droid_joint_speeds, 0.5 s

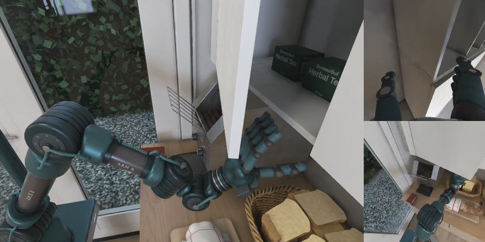R joints 12 31 100 2 -79 2, 760 -167 1306, 77 -18 62, -60 13 79, 126, tips 0 -76 144, 35 74 147, 12 74 147, -12 74 146, -35 74 147. Camera 497 -466 1606, 11 83 -54, 99 -16 -5

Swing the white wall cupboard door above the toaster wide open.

[0.09, -0.35, 0.41, -1.08, 0.28, -1.08, 0.00, 0.000, 0.000, 0.000, 0.000, 0.000, 0.000, 0.000, 0.000, 0.000, 0.000, 0.000, 0.000, 0.000, 0.000, 0.000]
